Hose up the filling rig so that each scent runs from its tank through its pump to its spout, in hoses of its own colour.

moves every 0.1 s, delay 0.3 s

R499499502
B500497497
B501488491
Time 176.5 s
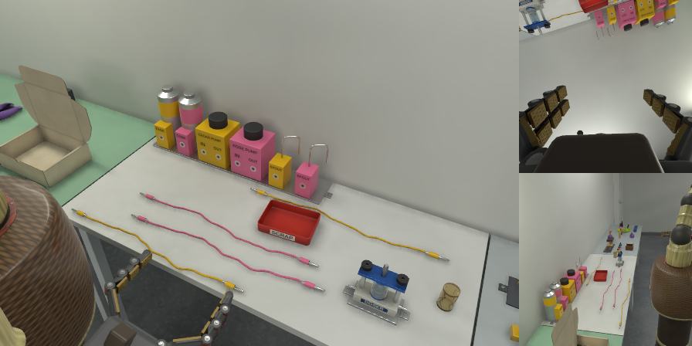C539 R468633351542507591412476542132e411533322

B503476483
B504467477
B503463473
R502499500 B503463473
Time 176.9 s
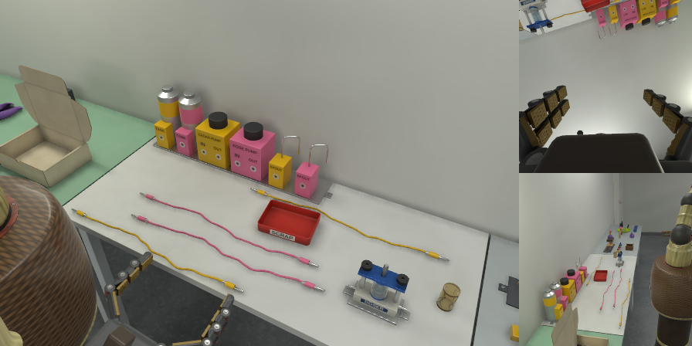C539 R470633349543507590413477544132e412533321

B503467477
B503476483
B501488491
hold
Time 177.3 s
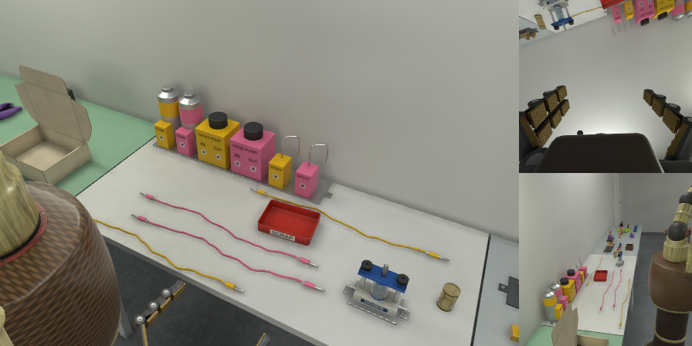C539 R484634334550507586417476550132e422534312

hold
hold
hold
R503500500
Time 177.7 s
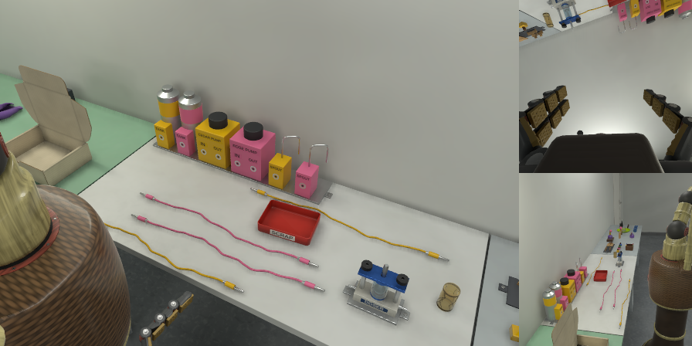C539 R485633330552507585418477552132e425532308

hold
R499498504
R499498507499498500500
R501498510498497500500
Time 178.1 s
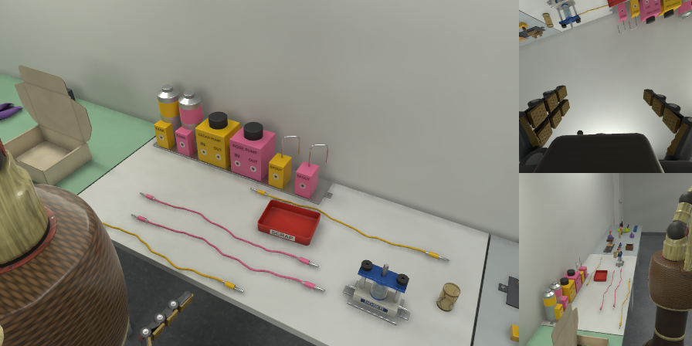C539 R486633330552507585418476552132e425533308

R503498513497496500500
R503499516496495500500
R504498518496495500500
R504498521495494500500
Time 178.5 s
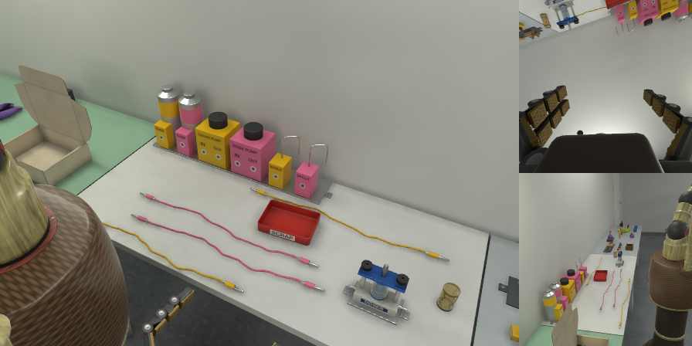C539 R486633332550508586417477550132e426532309

R503499524494492500500
R503498526494491499500
R503498528493491499500
R503499530492490499500
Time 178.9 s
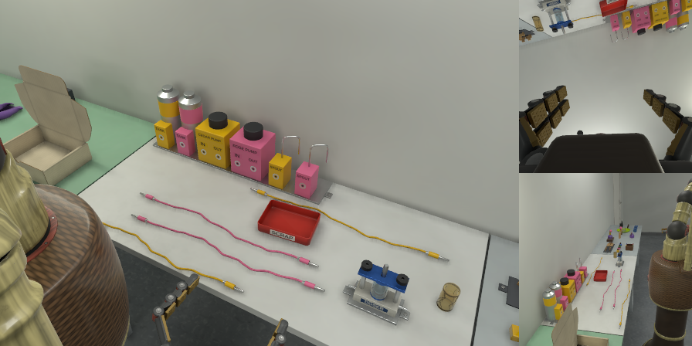C539 R488633340542514590412480544132e429529314

R502499533492489499500
R501499535491488498500
R500498536491487497500
R499498536490486497500
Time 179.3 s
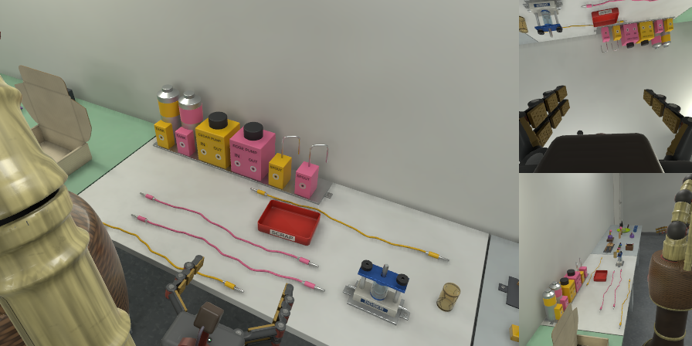C539 R490633352528524593406486532132e434525323

R498499537490486497500
R497499538490485496500
R495498538489485495500
R493498538489484494500
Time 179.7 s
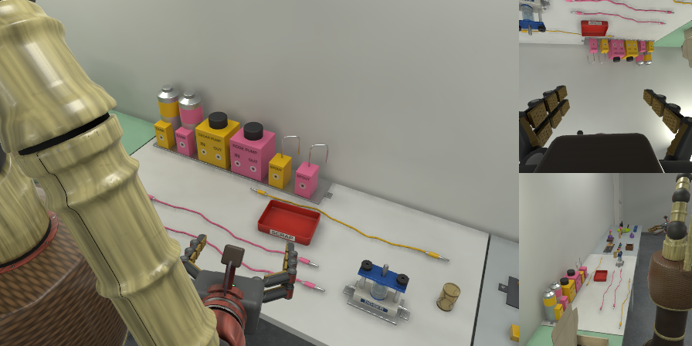C539 R490633366513534593402492517132e438519335

R492498538489483493500
R492498538489483493500
R491497537489482492500
R489497536489482490500
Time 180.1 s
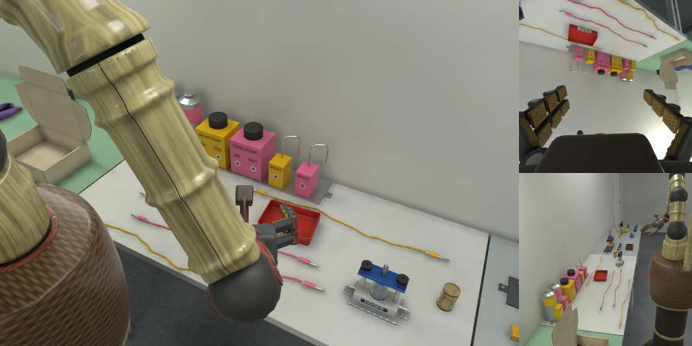C539 R488633384493550586400501491132e439513349

R489496535490482489500
R488495535490481489500
R488494534490481489500
R488494534491481488500
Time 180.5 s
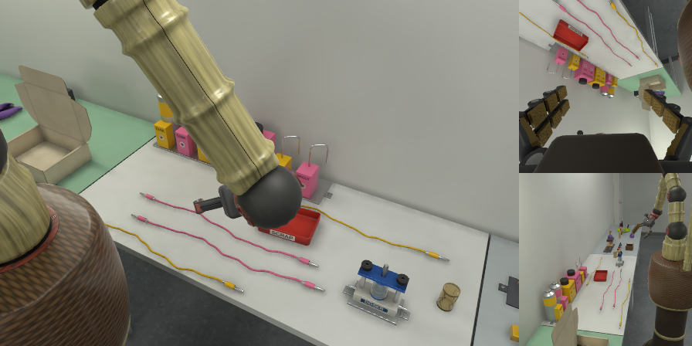C539 R485633401479566572407510464132e436506365

R488493534492480487500
R488491534493480486500
R487490534494480485500
R487489534495480485500
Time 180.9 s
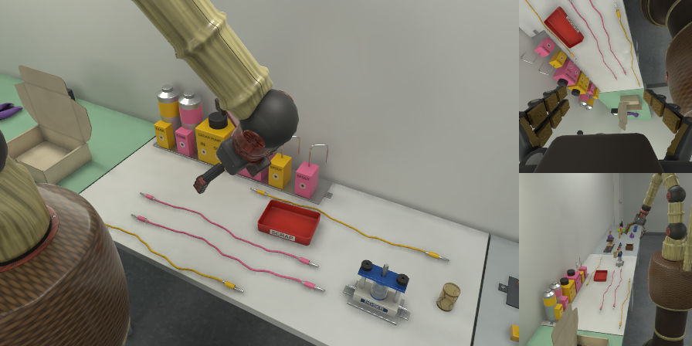C539 R481632415473578556422516440132e429500379

R487488534495480485500
R486487534496480485500
R485486535497480485500
R485484535499480484500
